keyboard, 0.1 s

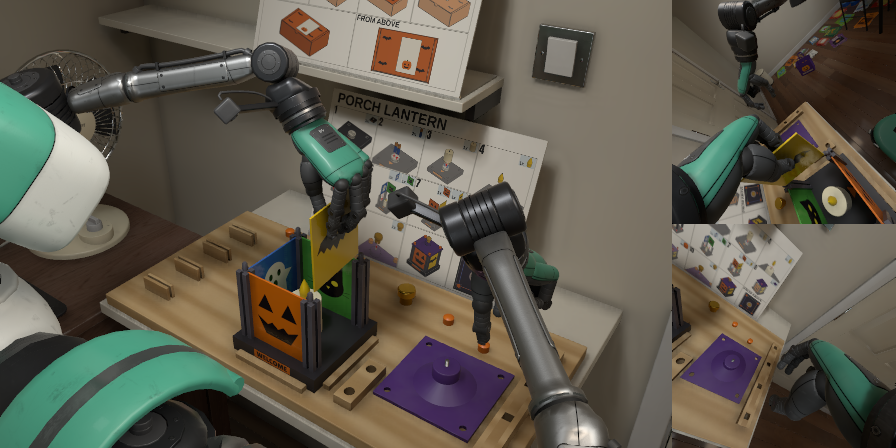R 188 510 621, 0 100 0, 64 0 77, 40, tips 15 19 124, 24 74 126, 7 74 125, -10 40 66, -21 40 59. L -7 462 761, 2 100 1, -74 1 67, 0, tips 15 -38 125, 22 -52 126, 4 -53 125, -12 -48 122, -28 -49 109. Base. Camera 1556, 0 52 86, 100 0 0

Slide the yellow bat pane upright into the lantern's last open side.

L> f2 e1
